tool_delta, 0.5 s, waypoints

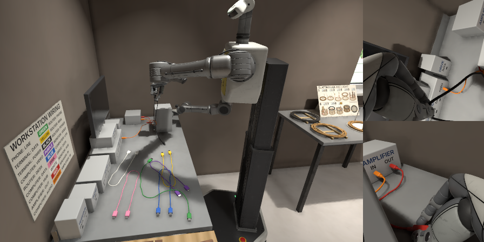R -130 761 1625, -54 77 -35, -55 0 84, 1, tips 16 37 134, 18 60 136, 7 48 68, -11 46 60. L -170 464 1349, -15 92 -37, 93 0 -38, 0, tips 17 -43 135, 18 -56 136, 7 -49 68, -11 -47 60. Base. Camera 776, 1 42 91, 100 -1 0

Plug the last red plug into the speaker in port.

R500500500500500500499t501511497i502488496m500500500r500500500 L478493433502487504500t502479492i504518492m500501500r500500500 B500500500
